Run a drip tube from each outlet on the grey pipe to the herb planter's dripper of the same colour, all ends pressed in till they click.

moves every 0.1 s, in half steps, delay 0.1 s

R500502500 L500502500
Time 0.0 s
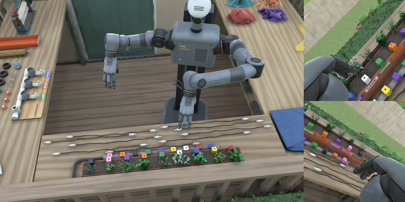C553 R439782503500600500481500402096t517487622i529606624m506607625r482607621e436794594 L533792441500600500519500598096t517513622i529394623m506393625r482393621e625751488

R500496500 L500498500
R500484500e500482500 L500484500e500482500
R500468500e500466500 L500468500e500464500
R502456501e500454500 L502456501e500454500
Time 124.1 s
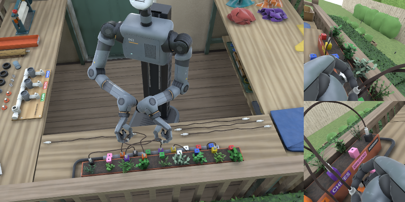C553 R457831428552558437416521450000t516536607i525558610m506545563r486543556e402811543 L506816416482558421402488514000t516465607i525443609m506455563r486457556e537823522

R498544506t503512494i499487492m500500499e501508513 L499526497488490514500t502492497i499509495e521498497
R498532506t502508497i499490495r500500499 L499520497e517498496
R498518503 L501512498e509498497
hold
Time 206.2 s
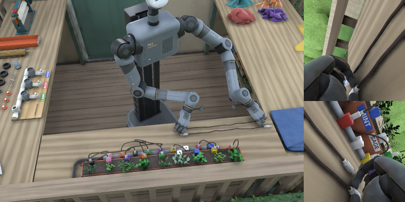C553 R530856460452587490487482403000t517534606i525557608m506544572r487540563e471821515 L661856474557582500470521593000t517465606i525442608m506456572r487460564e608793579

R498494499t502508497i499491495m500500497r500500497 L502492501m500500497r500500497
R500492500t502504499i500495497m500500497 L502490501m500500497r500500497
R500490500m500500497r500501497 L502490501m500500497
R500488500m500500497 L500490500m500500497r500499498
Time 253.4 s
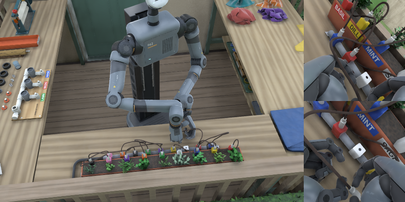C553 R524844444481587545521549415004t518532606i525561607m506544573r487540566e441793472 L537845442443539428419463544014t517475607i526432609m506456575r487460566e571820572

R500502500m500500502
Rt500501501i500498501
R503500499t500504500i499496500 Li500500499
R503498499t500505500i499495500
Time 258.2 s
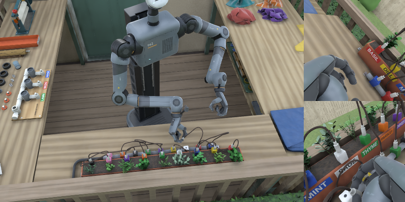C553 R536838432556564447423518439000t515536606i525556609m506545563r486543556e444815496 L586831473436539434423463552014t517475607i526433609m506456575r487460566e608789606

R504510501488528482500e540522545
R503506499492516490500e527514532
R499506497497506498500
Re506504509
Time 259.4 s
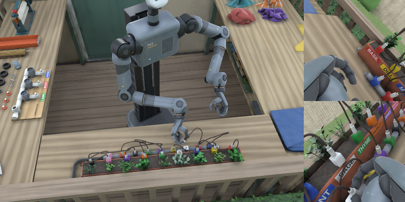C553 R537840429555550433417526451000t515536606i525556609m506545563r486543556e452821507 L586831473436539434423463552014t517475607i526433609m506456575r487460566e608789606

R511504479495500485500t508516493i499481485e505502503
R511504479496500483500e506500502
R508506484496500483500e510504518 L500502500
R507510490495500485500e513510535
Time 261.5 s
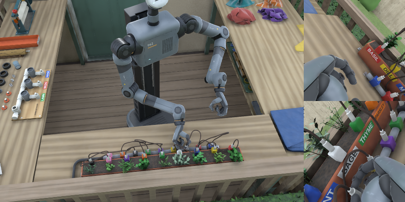C553 R540845423562537431422537449000t516535607i525556609m506545563r486543556e457823516 L586831473436539434423463552014t517475607i526433609m506456575r487460566e608789606

hold
R502506501t505512495i499485488
Rt502504499i500494497
Rt500499500i500501500
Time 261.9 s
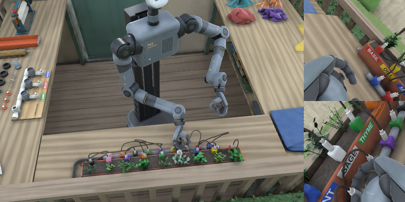C553 R540845423562537431422537449000t516535607i525556609m506545563r486543556e457823516 L586831473436539434423463552014t517475607i526433609m506456575r487460566e608789606

Rt500499500
R502502501t500498500i500502500
R500494500t500498500i500502500
R500484500t501495500i501506499m500500502r500499502
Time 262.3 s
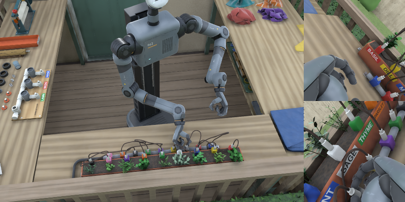C553 R540845423562537431422537449002t516533607i525559610m506545563r486543556e457823517 L586831473436539434423463552014t517475607i526433609m506456575r487460566e608789606

R500480500t501495500m500499506r500499505
R499486502m500498507r500499505
Rt501500500i500501500m500499507r500499505
R498502499m500500506r500499505
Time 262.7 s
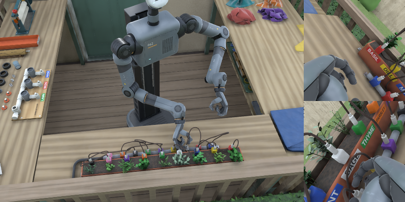C553 R540841424562537431422537449009t517528607i526564608m506543569r487542561e458823517 L586831473436539434423463552014t517475607i526433609m506456575r487460566e608789606

Rr500499505
hold
Rt500502500i500498500m500500501
R498500499t500504500i500495500
R498498499
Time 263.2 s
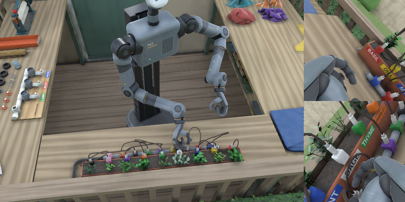C553 R540842423562537431422537449007t517529607i525563609m506544574r487541566e457824517 L586831473436539434423463552014t517475607i526433609m506456575r487460566e608789606

R500500500i500495500
R500504500t500502500i500495500
Ri500495500
Rt500503500i500495500
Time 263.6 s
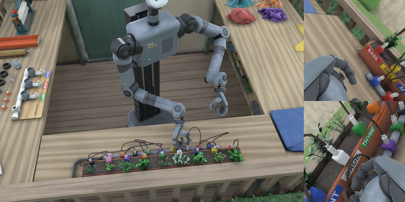C553 R540841423562537431422537449001t517533607i525557609m506543575r487541566e457823517 L586831473436539434423463552014t517475607i526433609m506456575r487460566e608789606

Rt500500501i500495500
R500504500t500502499i500498499
R500508500t501508496i499494495m500500498r500500498
R500512500t502515493i499487491m500500497r500500497
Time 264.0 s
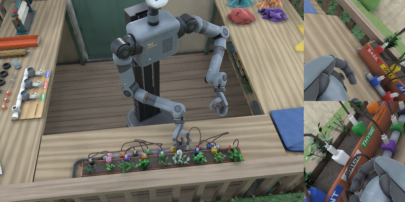C553 R539841423562537431422537449000t517533608i524553609m506543575r487541566e457823517 L586831473436539434423463552014t517475607i526433609m506456575r487460566e608789606

R499518502t502516492i499486491m500500497
R496526502m500500497r500500497
R494536501m500500497r500500497e501502513
R493546503m500500497e504504519
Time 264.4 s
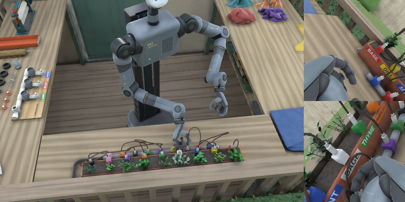C553 R540842423563536431422537449000t517535607i524552608m506544571r487541563e457823517 L586830473436539434423463553014t517475607i526433609m506456575r487460566e608789606

R493546503m500500497r500500497
hold
Rm500500497r500501497
hold
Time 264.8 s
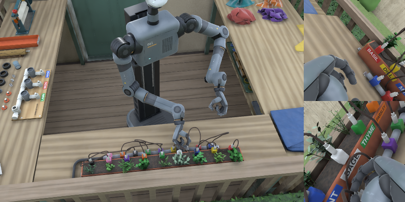C553 R539842423563535431423537448000t516534607i524551608m506544567r487541559e458824518 L585830474436539434423463553014t517475607i526433609m506456575r487460566e608789605

Rt503515493i499489493m500500497r500501498
R496532502t502512495i499492495m500501498r500501498
R497522501t502510496i499494496r500501499
R498512499t502508497i500495497m500501499
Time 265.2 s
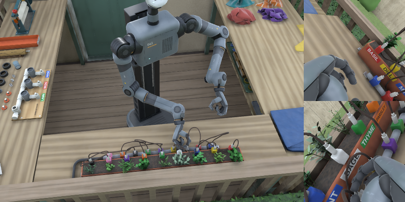C553 R539842423563536431422537449000t516534607i524551608m506544564r487542557e459824519 L585830473436539434423463553014t517475607i526433609m506456575r487460566e608789606

R498506499t502507498i500496498
R498502499t502506498
R498500499i500497499
R500498500t502505498m500500501
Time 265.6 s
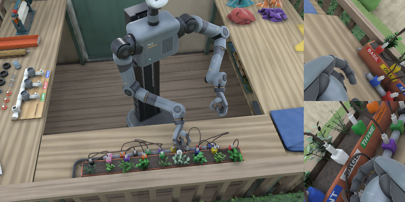C553 R539842423562537431422537449000t516534608i524552608m506545563r486543557e459824519 L586831473436539434423463552014t517475607i526433609m506456575r487460566e608789606

R499496497r500500501
R499496497m500500502
Rr500499502
Rm500499502 L498502499
Ri500497498
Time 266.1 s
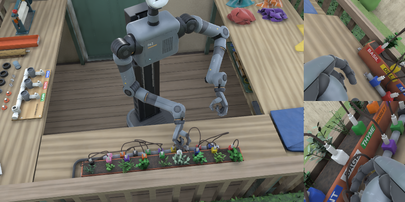C553 R539842423562537431422537450000t516534608i524552609m506545565r487542558e459824519 L586831473436539434423463552014t517475607i526433609m506456575r487460566e608789606

Rr500500501
R498498499t502502499i500501499m500500503r500500503
R497496501t502498499i501507500m500500506r500499505
R496496502t502495500i501510501m500500507r500498507
R493500503t501495500i501510501m500500506r500499505
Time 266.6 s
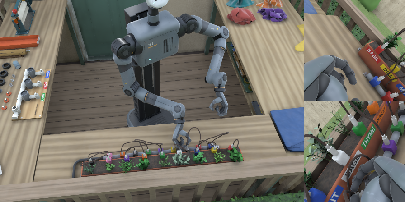C553 R539841423562537431422537449000t517533607i525556608m506544570r487541562e459824519 L586831473436539434423463552014t517475607i526433609m506456575r487460566e608789605

R492500509r500500503
R487496516i500502500 L502504501
R479492532
R468492549
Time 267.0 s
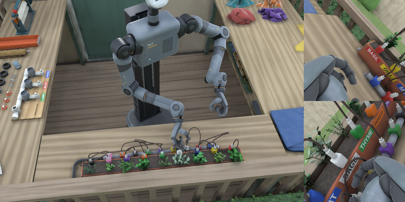C553 R537840425562537431422537449008t517529608i525563609m506544575r487540566e457824521 L586831473436539434423463552014t517475607i526433609m506456575r487460566e608789605

R466492571i500501500e456506550
R468496586e452504559 L497500501
R466500597e449500567
R466502600e445494569
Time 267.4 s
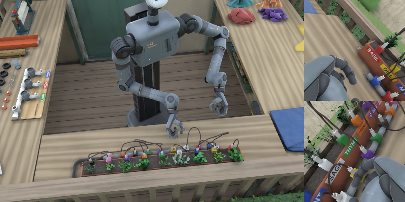C553 R529838441562537431422537449008t517529608i525564609m506544575r487540566e449826532 L586831473436539434423463553014t517475607i526433609m506456575r487460566e608789605

R467502595499500497500e447490563
R468502582
R475504565
R480504549
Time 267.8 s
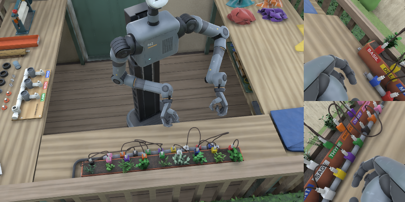C553 R522838460563537431422537449008t517529608i525564609m506544575r487540566e438824545 L586831473436539434423463553014t517475607i526433609m506456575r487460566e608789605

R490504527
hold
R502502501
hold
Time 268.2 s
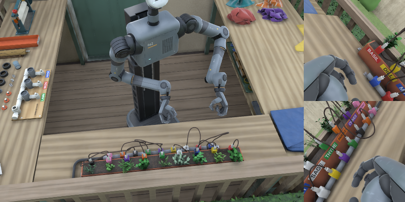C553 R521838465563536431422537449008t517529608i525564609m506544575r487540566e434822550 L586831473436539434423463552014t517475607i526433609m506456575r487460566e608789605

R500502500
hold
hold
hold
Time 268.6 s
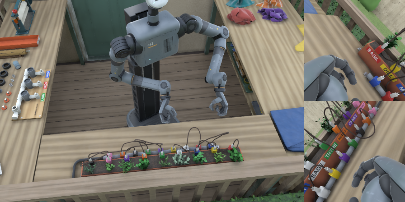C553 R521838465563536431422537449008t517529608i525564609m506544575r487540566e434822550 L586831473436539434423463552014t517475607i526433609m506456575r487460566e608789606

hold
hold
hold
hold
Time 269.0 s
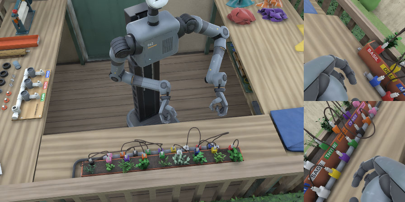C553 R521838465563536431422537449008t517529608i525564609m506544575r487540566e434822550 L586831473436539434423463552014t517475607i526433609m506456575r487460566e608789606

done
